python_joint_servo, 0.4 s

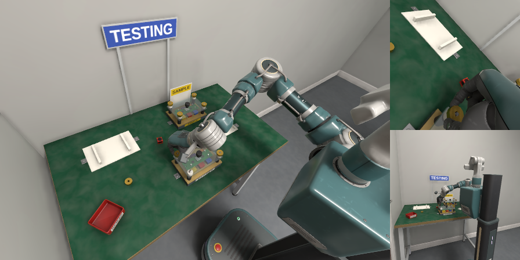R joints 104 8 -102 108 62 -80 100, 477 144 871, 1 1 -100, 100 10 1, 7, tips 15 32 123, 16 63 125, 7 45 63, -10 43 56, -22 42 51. Torso joints 557. Base. Camera 212 425 1460, 39 -54 -75, -73 -68 12
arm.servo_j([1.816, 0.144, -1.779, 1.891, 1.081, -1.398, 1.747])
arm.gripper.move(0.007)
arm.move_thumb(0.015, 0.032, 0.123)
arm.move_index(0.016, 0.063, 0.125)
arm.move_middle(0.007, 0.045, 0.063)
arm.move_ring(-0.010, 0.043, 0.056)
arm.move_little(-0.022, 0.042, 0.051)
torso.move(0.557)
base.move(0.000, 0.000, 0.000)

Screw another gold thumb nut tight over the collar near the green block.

arm.servo_j([1.817, 0.152, -1.777, 1.896, 1.082, -1.398, 1.744])
arm.gripper.move(0.000)
arm.move_thumb(0.014, 0.031, 0.123)
arm.move_index(0.016, 0.064, 0.125)
arm.move_ring(-0.010, 0.043, 0.055)
arm.move_little(-0.021, 0.041, 0.052)
